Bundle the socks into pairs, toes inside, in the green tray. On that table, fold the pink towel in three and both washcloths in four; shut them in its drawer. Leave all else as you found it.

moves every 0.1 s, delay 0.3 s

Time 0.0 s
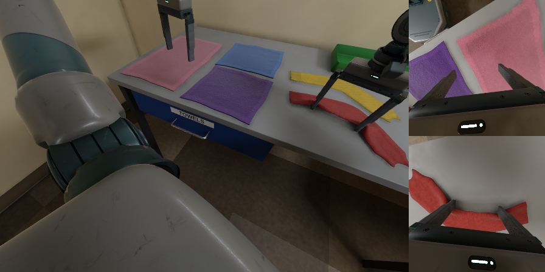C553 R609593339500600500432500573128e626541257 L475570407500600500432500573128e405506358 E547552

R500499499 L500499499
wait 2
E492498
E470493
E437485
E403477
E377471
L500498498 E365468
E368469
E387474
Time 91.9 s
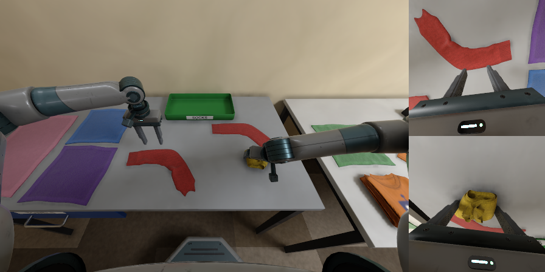C549 R563655349510588546402500521108e636567307 L441635357500600500400500501061e367559316 E500549

hold
hold
hold
hold
R500499499500500500490
hold
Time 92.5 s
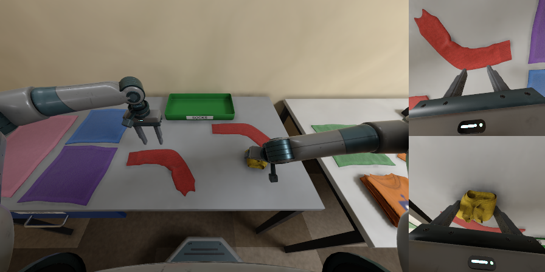C549 R563655349510588546402500521098e636567307 L441635357500600500400500501061e367559316 E500549

hold
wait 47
R500499499500500500490
hold
hold
hold
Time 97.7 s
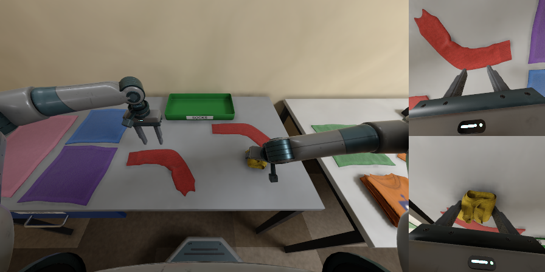C549 R563655349510588546402500521087e636567307 L441635357500600500400500501061e367559316 E500549

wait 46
R499499500500500500490
hold
hold
R500499499500500500497
hold
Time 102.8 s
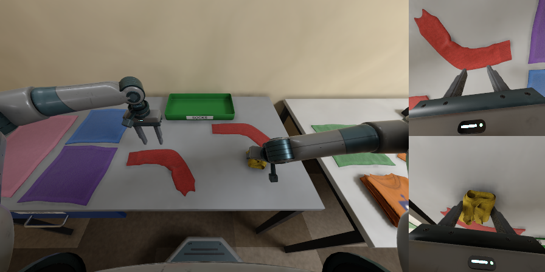C549 R563655349510588546402500521068e636567308 L441635357500600500400500501061e367559316 E500549

hold
R500499499500500500490
R499499499500500500490
R499499499500500500503
hold
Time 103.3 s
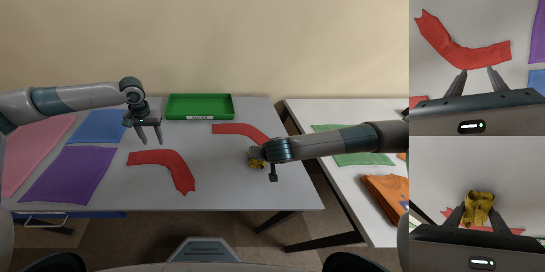C549 R563655349510588546402500521055e636567308 L441635357500600500400500501061e367559316 E500549

hold
hold
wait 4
R500500499500500500491
hold
hold
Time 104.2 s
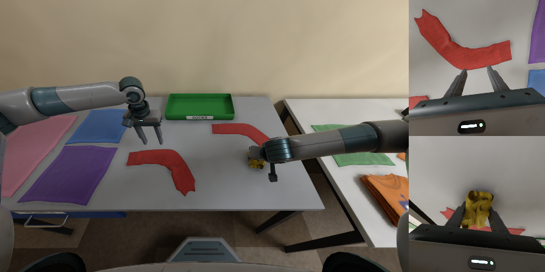C549 R563655349510588546402500521059e636567308 L441635357500600500400500501061e367559316 E500549

hold
R500499499500500500495
hold
hold
hold
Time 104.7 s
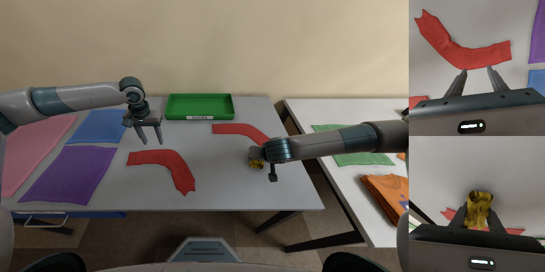C549 R563655349510588546402500521045e636567308 L441635357500600500400500501061e367559316 E500549

hold
R500498500
R500496501
R499492502500499500500e499491503
R498488503
R497482504
R497479505500499500500
R496474507
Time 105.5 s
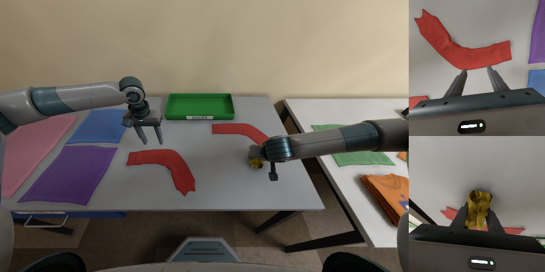C549 R563652350509588546402500520045e636565308 L441634357500600500400500501061e367558316 E500549

R496471508500498500500
R495466510
R495465510
R495473508
R497485504
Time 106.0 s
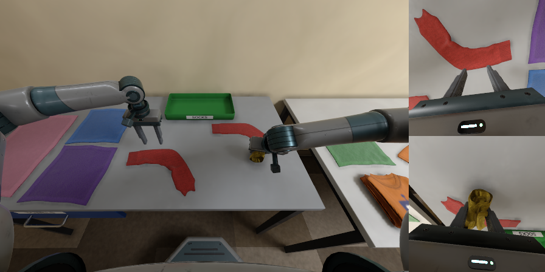C549 R561642353508588546402500519045e636558309 L441634357500600500400500501061e367558316 E500549

hold
hold
hold
hold
hold
hold
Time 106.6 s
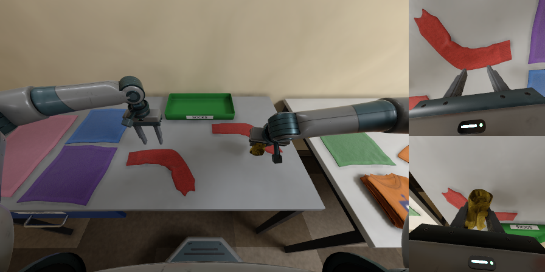C549 R560635355508588546402500518045e635554310 L441634357500600500400500501061e367558316 E500549

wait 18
R490497519500499500500
R480495538500498500500
R473494554e467492529
R471495557500498500500
R471495556501498500500
R472495554501497500500
R473495552501497500500
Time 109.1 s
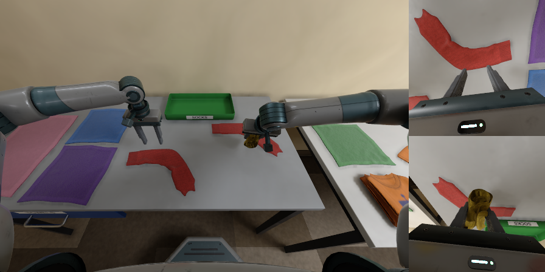C549 R553634370508589546401500517045e627552317 L441635357500600500400500501061e367558316 E500549

R474495551501497500500
R475496549
R475496548501498500500
R476497546501498500500
R478497544501497500500
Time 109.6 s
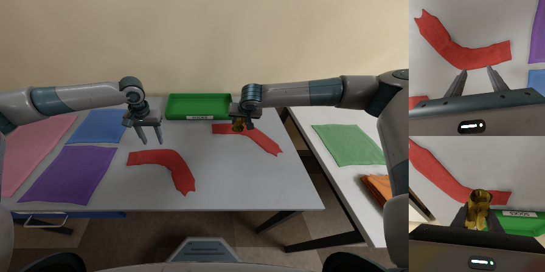C549 R542633393506589546401500513045e612552327 L441635357500600500400500501061e367558316 E500549

R479497541
R481497539501497501500
R482497537
R483497536501498500500
R484497533501498500500
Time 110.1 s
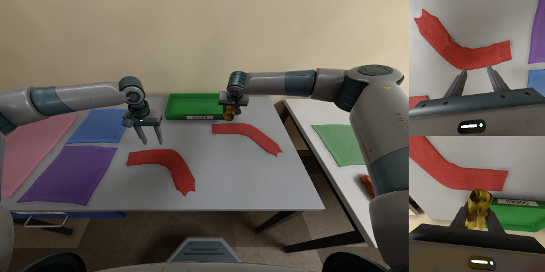C549 R532632412505588546400500510045e598553334 L441635357500600500400500501061e367558315 E500549

R485498531501497500500
R487498528
R488498525500497500500
R490498523
R491498520501498500500
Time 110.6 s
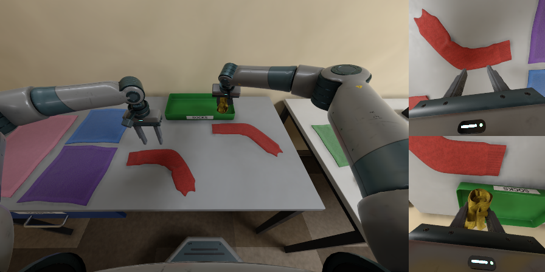C549 R525632426503588547400500506045e586555338 L442635357500600500400500501061e368558315 E500549

R493498517501498500500
R494498514501498500500
R496499511501497500500
R498499509
R500501507
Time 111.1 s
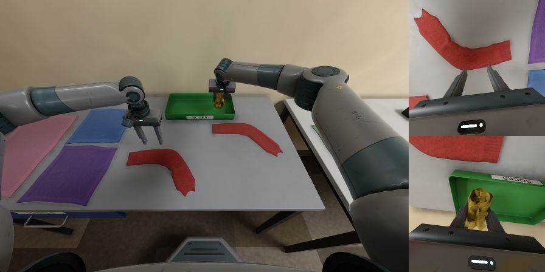C549 R521632435501589547400500503045e576556340 L442635357500600500400500501061e368558315 E500549

R500503505
R501507504
R501510503
R501514502
R501518502
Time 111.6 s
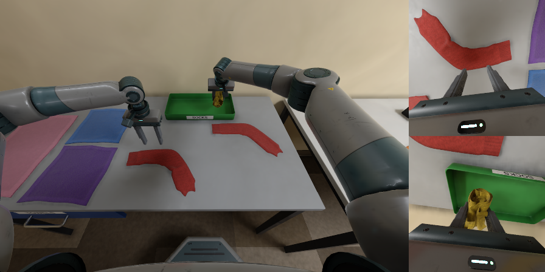C549 R521633439501588547400500501045e573558341 L442635357500600500400500501061e368558315 E500549

R500521502
R501524502
R501525501
R501526501
R501527500
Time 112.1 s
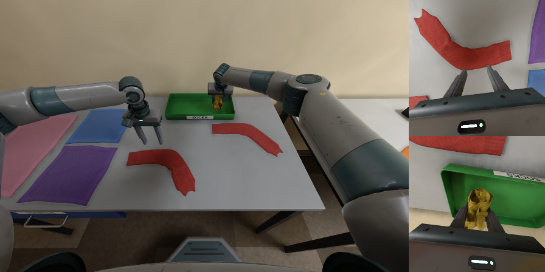C549 R521641440501588547400500501045e570563341 L441635357500600500400500501061e368558315 E500549

R501525499
R501518498
hold
hold
hold
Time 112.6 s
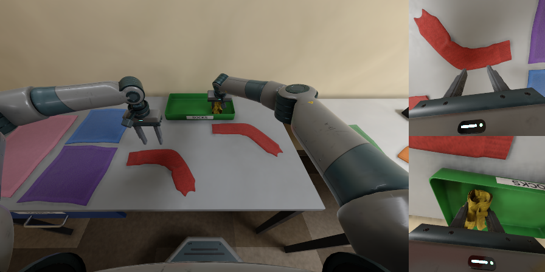C549 R521652441501588547400500501045e567570340 L442635357500600500400500501061e368558315 E500549

R501499499
hold
R500499499500500501513
R501499498
R502499498500500500511
hold
R502498499500500500511
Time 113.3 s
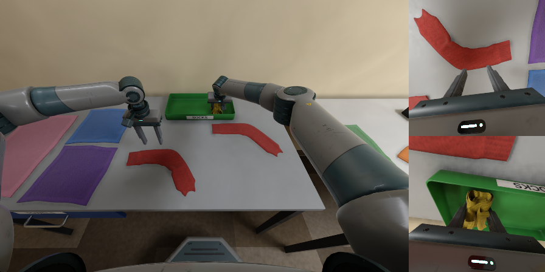C549 R521653441500588547400500501058e567571340 L442635357500600500400500501061e368558315 E500549

R501498499
R501498499500500500512
hold
R501498498500500500511
hold
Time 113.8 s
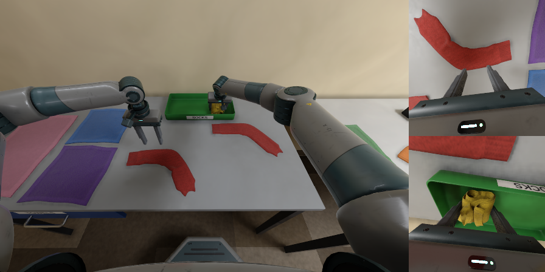C549 R521653441500588547400500501092e567571340 L442635357500600500400500501061e368558315 E500549

R502498498500500500512
hold
hold
R501495497
R501491495
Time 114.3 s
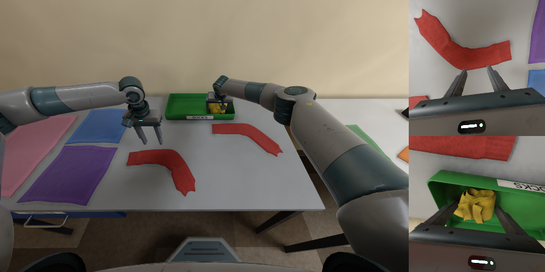C549 R521653441501588547400500501115e567570340 L442635357500600500400500501061e368558315 E500549

R501483492
R501477489500500501504
R501469486
R501465484
R500460482
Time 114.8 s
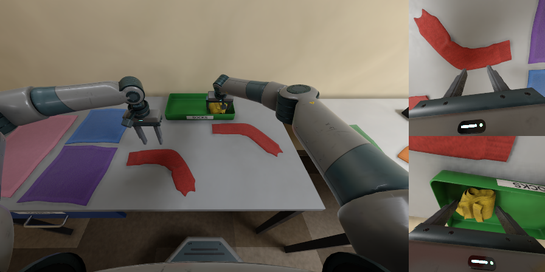C549 R521650439501588547400500501115e570567340 L442635357500600500400500501061e368558315 E500549

R501460482
R501469486
hold
R501494496
hold
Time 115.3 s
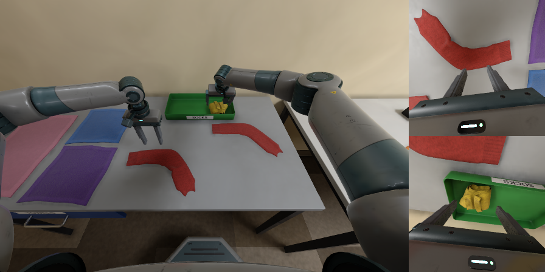C549 R521635433500588547400499501119e579557340 L441635357500600500400500501061e368558315 E500549

hold
hold
hold
hold
R501499498
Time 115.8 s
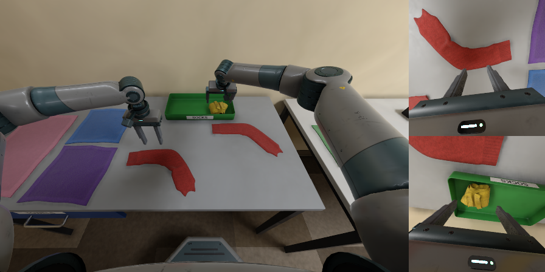C549 R521632432500588547400499501119e580556340 L442635357500600500400500501061e368558315 E500549

R502499498
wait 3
R509497489498503501494 L503499500
R517495478496505502488 L505499501
R524494470495508504500 L508499502
R526495468494508504493 L510498503
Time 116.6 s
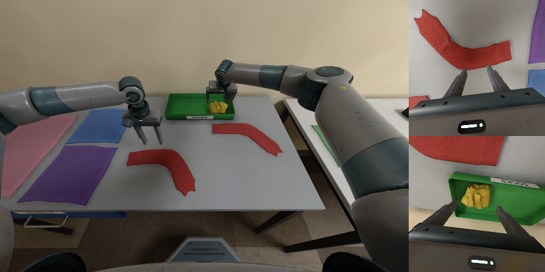C549 R522632431500589546400499502114e581556339 L442635357500600500400500501061e368558315 E500549

R527496467494509504500e531494492 L512498504
R527498468494509504495e531495490 L513499506500500500497
R529499467494510504500e530495489 L516500507e508501508
R530500467494511503495 L519500509e518503514
R532501465494511503500 L525501512e524503518
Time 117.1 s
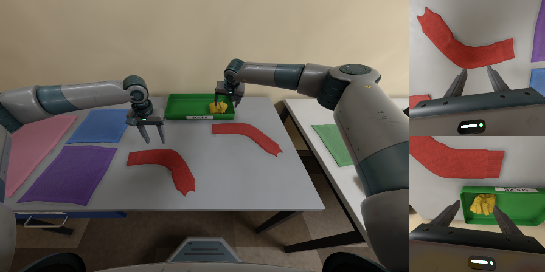C549 R532630419500592540401494514095e595553336 L445634359500600500400500501058e371559318 E500549

R534503463494512503495 L530501516500500500497
R537505462494512503500 L535503519
R538506461494512502496 L540504522
R539507461494512502500 L543505524
R539508460494512502495 L546505527501499500496
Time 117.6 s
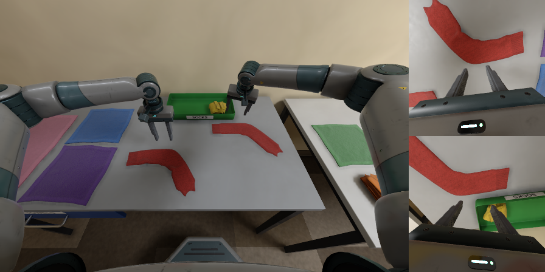C549 R545631404502595532405491531085e609551329 L456635365500600500400500500055e380559325 E500549

R540509460493512503500 L548506528
R540509460493511503495 L550507529
R539510460494511503500 L551508529e557505520
R538511461494511502495 L551508529501500499497
R537512462494512502500 L550508529
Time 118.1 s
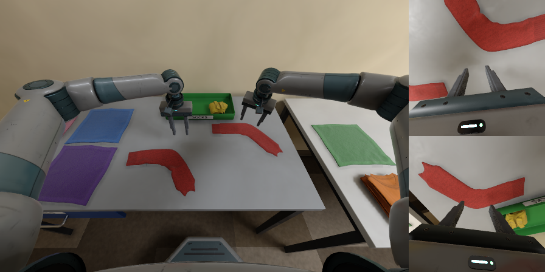C549 R562635388503597523412491547071e625552319 L475638376500600500400500500051e400562335 E500549

R535511465494512502495 L548508529
R533512467494512502500e523504476 L546509528501499499500
R530512469494512502496e520502478 L543509526501499499496
R527512472494512502500 L539509524
R524512475494512503495 L535510521
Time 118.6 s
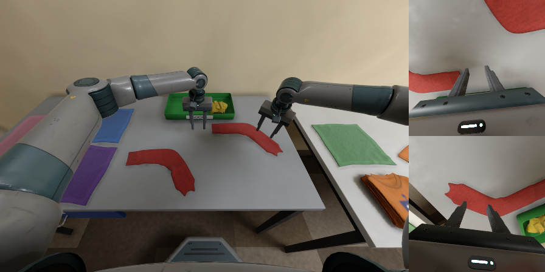C549 R577640372503599515422493562061e637555307 L496642388501600499400501499048e425564341 E500549

R520512479494512503500 L530510518
R517511482494512502495 L525510515501500499497
R512510487495511502500 L518509511
R507510491495511502500 L511509507
R503510495 L505510503
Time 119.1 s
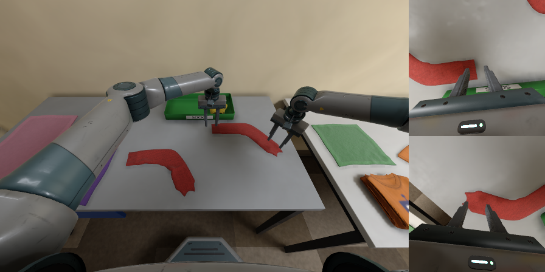C549 R587646363500600506435495576047e644557298 L511646397501600499400501499041e446568341 E500549

R500510497498504501500 L502510501
R500511498 L499511499
R499511499 L499511499
R499510499 L499510498
R499509499 L499509499
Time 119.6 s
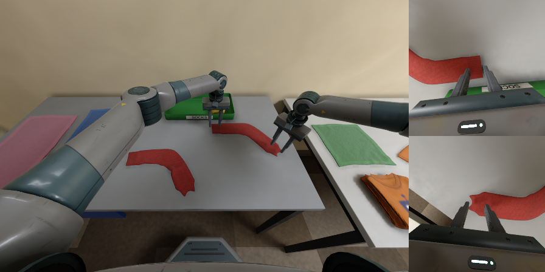C549 R590651360499600502443498582047e644559298 L514651400502600500400502499041e453571340 E500549

R499507499 L499507499
R499506499 L499506499
R499505499 L499505498
R499504499 L499504498
hold
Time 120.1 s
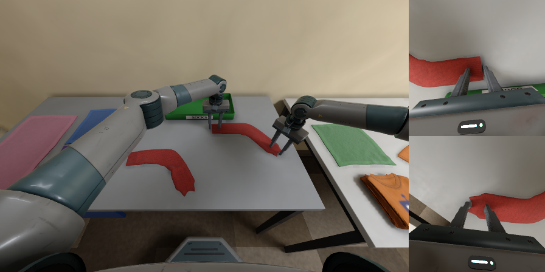C549 R589655360498600502442498582047e644561298 L514655400502600500400502499041e453573340 E500549

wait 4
R498500500
hold
hold
hold
R498499501500500500493 L500500498500499500494
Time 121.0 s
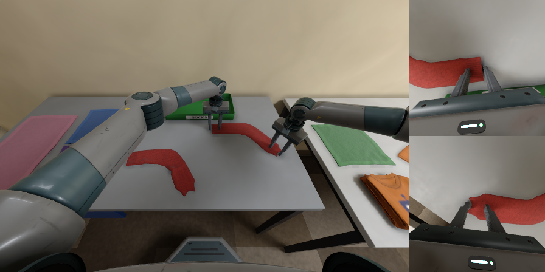C549 R589656361498600502442498582047e643562299 L514656400502600500400502499041e454574340 E500549

R497499502500500500486 L501500499500499500488
R496499503 L502500499
R496500503500500500490 L503500499500500500493
R496500503500500500490 L503500498
R496500503501500500495 L503500498500500499495
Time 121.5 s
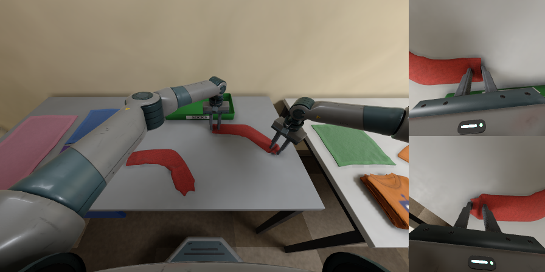C549 R589656361498600502442498582033e643562299 L515656400502600500400502498029e454574340 E500549

R496500504 L503500499
R496499504501500500492 L503500499500500499494
R496499504501500501500 L503500499500500499500
R496500503 L503500499
R497500502 L502500498500500499500
